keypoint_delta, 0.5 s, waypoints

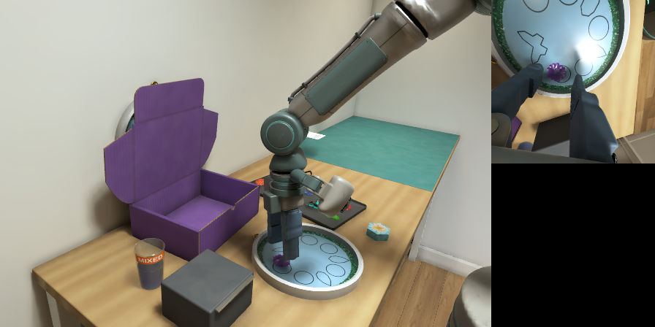R 111 413 566, 12 99 -9, 38 -13 -92, 50. Base. Camera 1292, 2 37 93, 100 -5 0

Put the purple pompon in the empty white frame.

R479506521581488481495491474 B500500500
